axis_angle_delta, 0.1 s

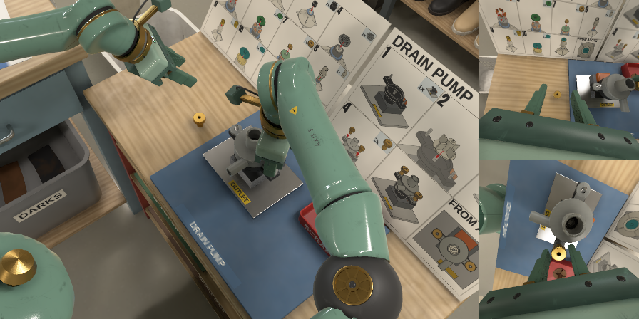R 609 5 138, -1 1 -100, 94 33 0, 36. L 638 245 181, 54 -26 -80, -43 -90 1, 46. Base. Camera 255 -184 831, 40 30 -87, 62 -78 2

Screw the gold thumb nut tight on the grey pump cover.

right position: 0.0 0.1 0.0; rotation: 0.01 -0.02 1.00 27.5
left position: 0.0 0.0 0.0
